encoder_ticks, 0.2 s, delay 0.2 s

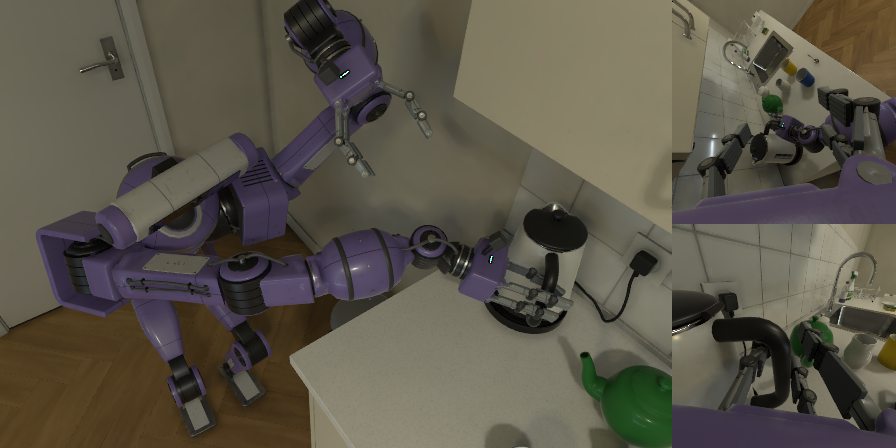R joints 149 -1 -81 38 37 -38 -100, 762 481 174, 81 57 -17, 54 -82 -17, 31. L joints 30 133 75 90 -85 103 5, 518 275 438, 82 10 -56, -26 -80 -53, 100. Torso joints 210. Camera 1000 -180 924, -58 41 -70, 57 82 1
3745,2042,1132,2484,2467,1611,906,31,2393,3564,2907,3071,1083,3222,2109,100,210

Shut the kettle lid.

3745,2054,1143,2502,2468,1605,927,0,2394,3565,2907,3072,1083,3224,2110,100,210
